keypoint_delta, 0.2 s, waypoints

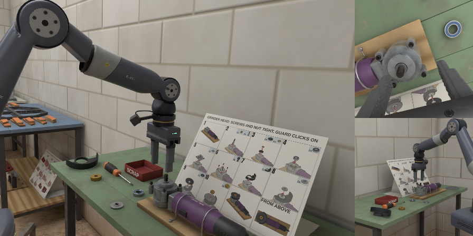R -31 276 768, 1 100 0, -60 0 80, 66. Camera 411, 1 17 98, 100 -6 0

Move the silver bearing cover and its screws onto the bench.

R513500485506499503496500495
